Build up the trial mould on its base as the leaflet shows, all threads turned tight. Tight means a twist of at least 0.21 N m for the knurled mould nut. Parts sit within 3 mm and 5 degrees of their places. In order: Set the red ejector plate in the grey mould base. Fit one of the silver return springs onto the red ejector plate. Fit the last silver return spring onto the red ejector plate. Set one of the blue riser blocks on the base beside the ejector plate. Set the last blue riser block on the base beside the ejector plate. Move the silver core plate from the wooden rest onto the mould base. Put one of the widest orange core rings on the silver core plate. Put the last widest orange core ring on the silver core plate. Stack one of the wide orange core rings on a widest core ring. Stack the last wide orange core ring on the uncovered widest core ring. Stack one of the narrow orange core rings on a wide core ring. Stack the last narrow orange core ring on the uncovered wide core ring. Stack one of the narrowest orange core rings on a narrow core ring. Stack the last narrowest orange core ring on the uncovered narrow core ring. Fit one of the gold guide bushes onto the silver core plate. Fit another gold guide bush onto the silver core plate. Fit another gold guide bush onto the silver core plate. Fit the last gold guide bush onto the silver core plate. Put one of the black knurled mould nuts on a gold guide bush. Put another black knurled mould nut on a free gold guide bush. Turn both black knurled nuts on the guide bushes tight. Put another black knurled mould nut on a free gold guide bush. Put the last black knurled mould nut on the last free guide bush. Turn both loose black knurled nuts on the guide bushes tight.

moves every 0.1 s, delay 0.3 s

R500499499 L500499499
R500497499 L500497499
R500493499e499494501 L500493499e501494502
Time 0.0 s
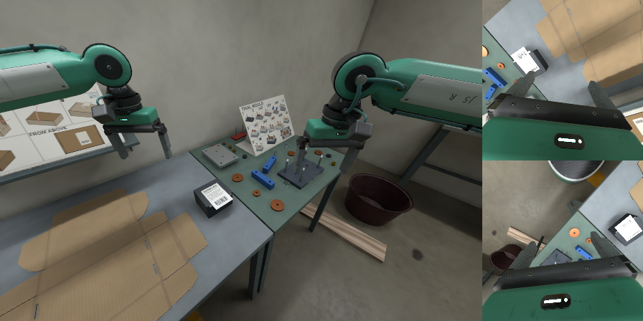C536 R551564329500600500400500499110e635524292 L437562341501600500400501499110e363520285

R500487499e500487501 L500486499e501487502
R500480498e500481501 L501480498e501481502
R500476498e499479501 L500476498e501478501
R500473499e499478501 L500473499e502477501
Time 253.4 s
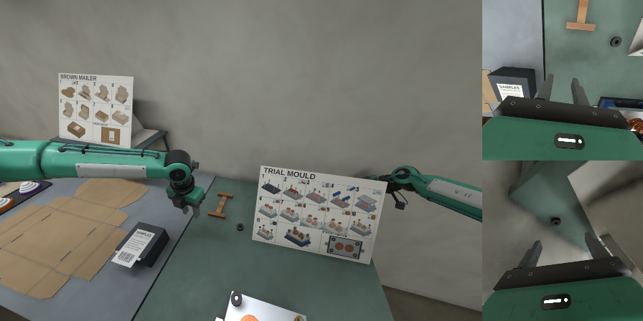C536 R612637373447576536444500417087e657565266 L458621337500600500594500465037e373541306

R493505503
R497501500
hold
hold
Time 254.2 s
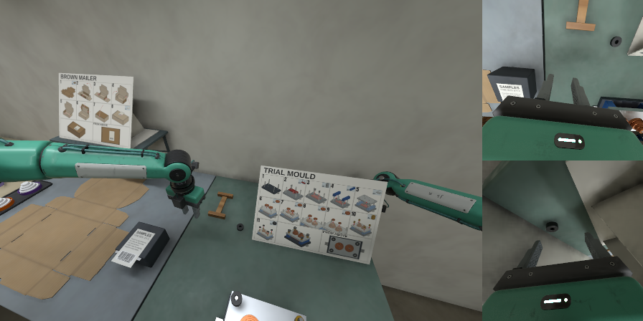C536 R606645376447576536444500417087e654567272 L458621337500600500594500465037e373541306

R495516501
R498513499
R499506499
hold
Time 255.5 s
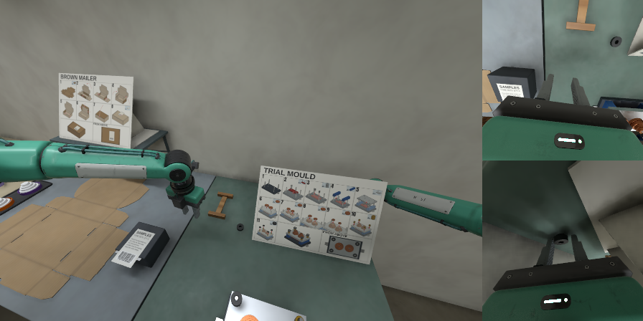C536 R603654378447577536443500417028e652570276 L458621337500600500594500465037e373541305

hold
hold
R499492499
R500484499
R506476496
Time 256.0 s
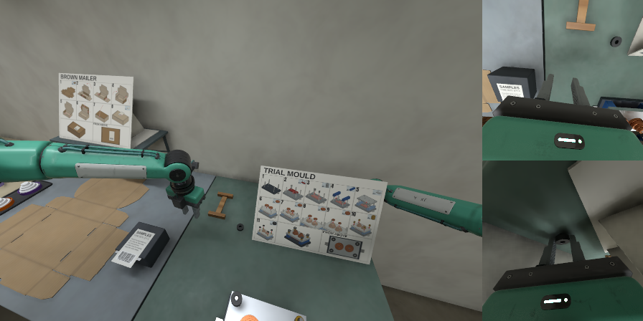C536 R603654378447576536444500417028e652571276 L458621337500600500594500465037e373541305

R512471492
R518470488
R520472486
R521472488
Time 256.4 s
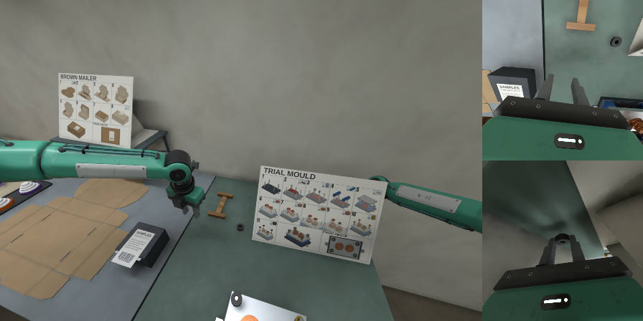C536 R605647376447577537443500418028e655567272 L458621337500600500594500465037e373541305

R520472490
R521472492
R523472491
R523472490
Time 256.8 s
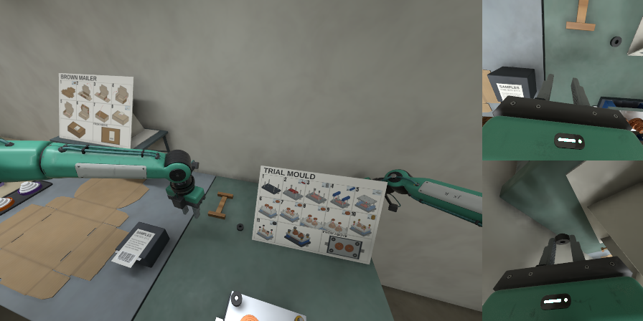C536 R614635372447577537443500418028e658564263 L458621337500600500594500465037e373541306

R521472489
R520472489
R520471490
R521471492
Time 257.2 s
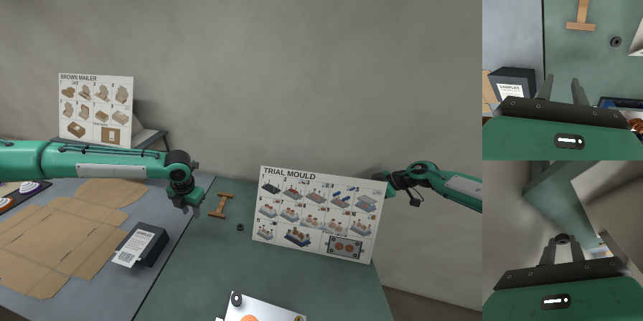C536 R624624368447577537444500417028e660561256 L458621337500600500594500465037e373541306

R521472492500501500500
R523486485500506500500
R524500479500510500500
R520506480500509500500
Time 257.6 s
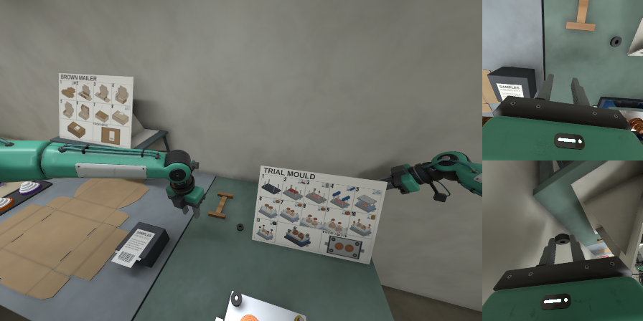C536 R633612364447577537444501417028e661560250 L457621337500600500594500465037e373541306

R512504487500506500500
R504502494500503500500
hold
hold
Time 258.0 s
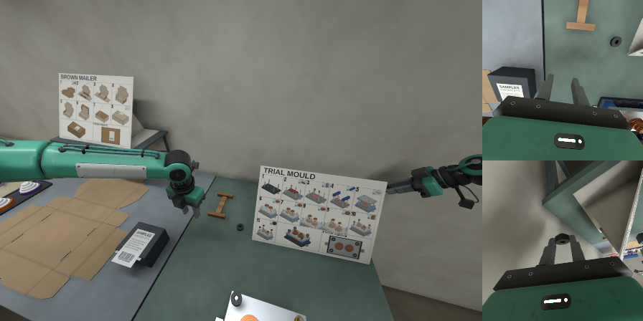C536 R643612357452576543434500425028e662560241 L457621337500600500594500465037e373541306

hold
hold
B494501497
B483503491
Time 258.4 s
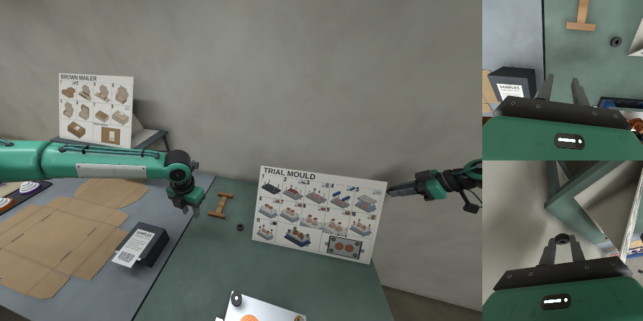C536 R643612356452577543433500426028e663560240 L457621337500600500594500465037e373541306

B471505484
B460507478
B450508473
R499498498 B443510469
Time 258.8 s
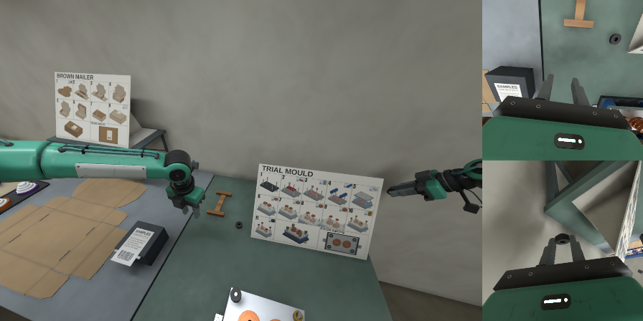C536 R643613355452577543433500426028e662560237 L457621336500600499594500465037e373541304

B439511467
B437512465
B437511465
B439511466
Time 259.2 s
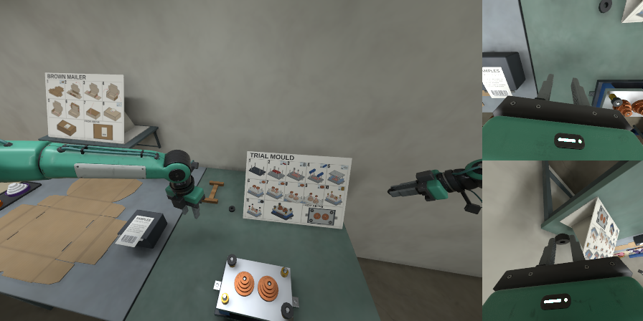C536 R643612356452576543433500426028e662560239 L457621337500600500594500465037e373541305

B443510469
B450509472
B459507477
B470505483
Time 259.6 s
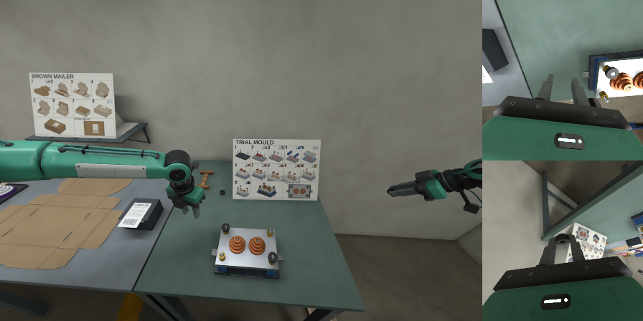C535 R643612356452576544433500426028e662560240 L457621338500600500594500465037e373541306

B482503490
B493501496
hold
hold
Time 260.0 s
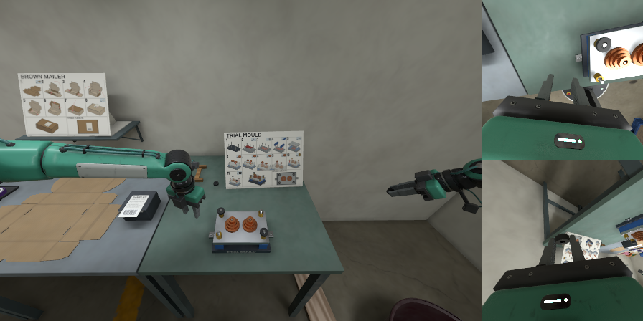C535 R644612357452576544433500426028e663560242 L457621338500600500594500465037e373541307

hold
hold
R493498497500497500500 L499500502500496500500
R484500499500493500500 L500502510500492500500
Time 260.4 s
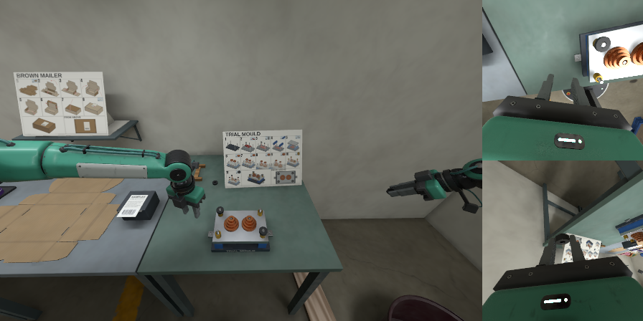C536 R643613356452577543433500426028e662560239 L457621337500600500594500465037e373541305

R471501499500488500500 L501505521500485500500
R459501497500482500500 L502507529500477500540
R447501496500476500500 L503509538501469500500e518504515
R440502495500473500500 L503510546501463500500e521506517
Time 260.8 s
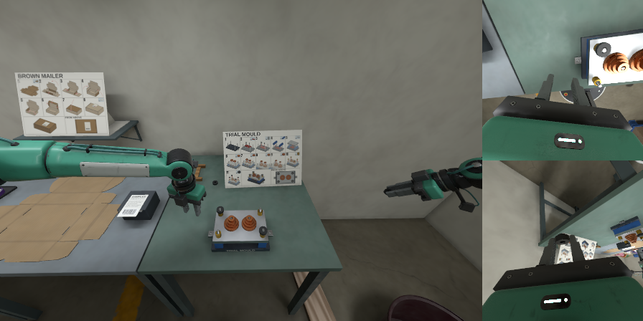C536 R637613356448576538441500420028e662560242 L458622342500600500597500477037e375542308

R437502495500472500500 L503511549501461500500e524507518
R437502495500471500500 L503512550501460500500e527509519
R438502494500471500500 L504511551501460500500e529511519
R439502494500472500500 L504512550501460500500e532512519
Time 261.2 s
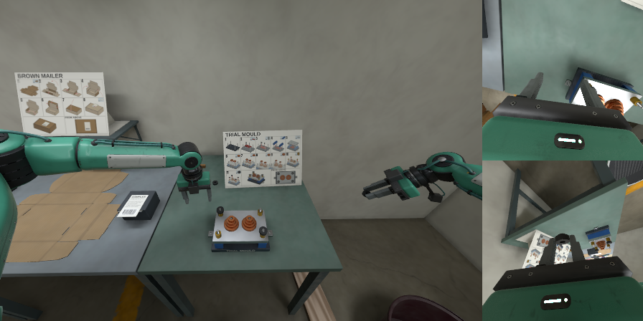C536 R613614354438577516475500403028e660561254 L460627361500600499596500529077e384544314

R439502494500472500500 L503512550502460500500e533515518
R439502495500471500500 L503511550502459500500e537515518
R440502495500471500500 L503511550501460500500e541517517
R440502495500472500500 L504512548501462500500e545520516
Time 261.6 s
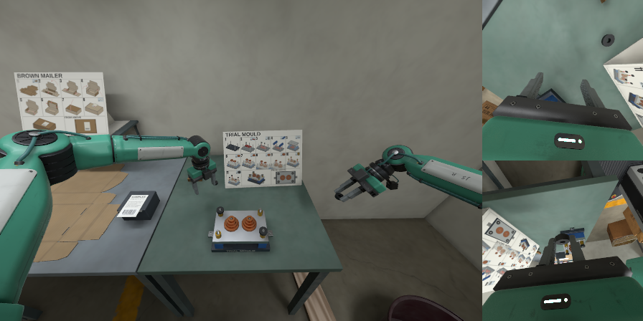C536 R586616352437577489518500402028e654562272 L462632383500600500562500578077e397549322

R441502495500472500500 L503518538501469500500
R442502495500472500500e456500554 L501522526501479500500
R442502496500472500500 L500521513501489500500
R442501496500472500500 L499516504
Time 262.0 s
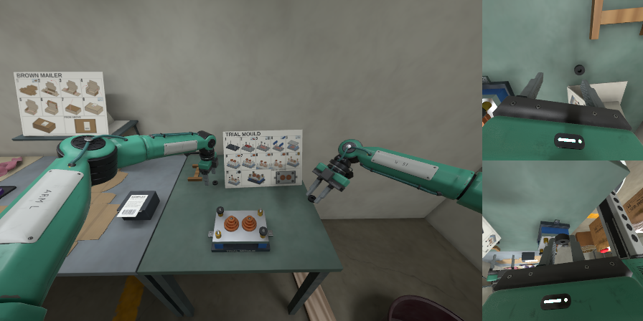C536 R561617350448577463558500419028e641563294 L464639403500600499512501599077e414557328

R442502496500472500500 L499508499501499500500
R444503497500472500500
R451504497501476500500
R460505498501481500500
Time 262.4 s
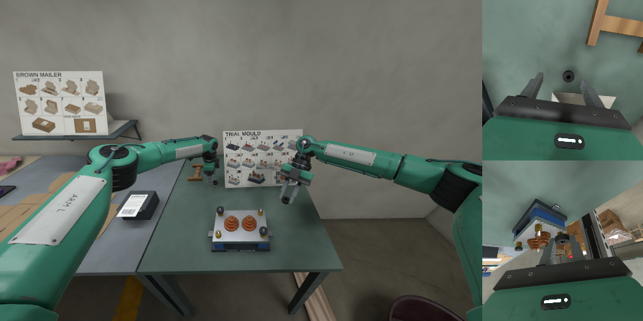C536 R536618349468577444587500450028e619563314 L464646407500600500502500600077e419563329

R477509498500488500500
R491512499500495500500
R499508499
hold
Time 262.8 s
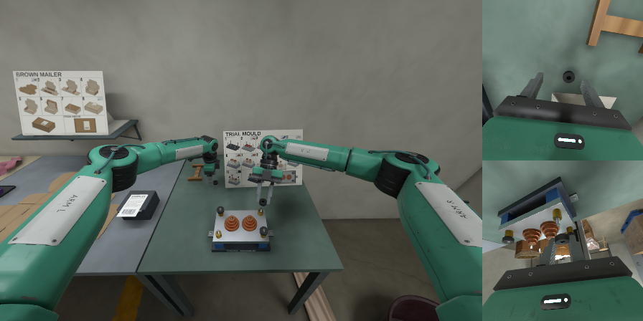C536 R519621348486577438598500478028e599565325 L465646407500600500501500600077e420563329

hold
R500499499 L499499499
R500500499 L499500499
R502503499501500499500 L501505499500502500500
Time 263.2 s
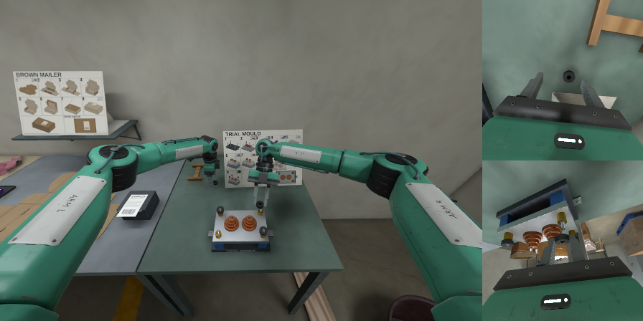C536 R518624348486577438598500479028e598566325 L465646407500600500502500600077e419563329

R504505498 L503510499500504500500
R503505498 L503516498500505500500
R501505498 L502519498500504501500
R500505499 L501517499
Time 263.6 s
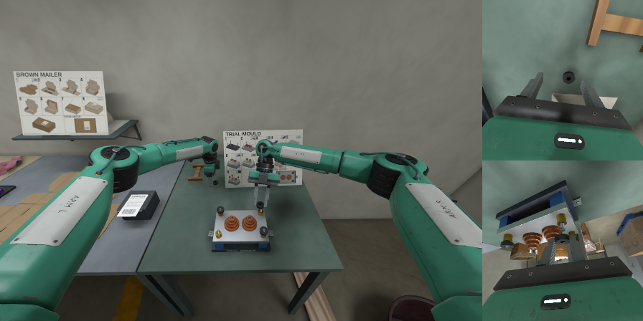C536 R519625348487578438598499479028e599567325 L465648407500600500505500600077e420565329

R500506499 L500512499
R500506499 L500506498
R500506499 Le507502501
R500504499
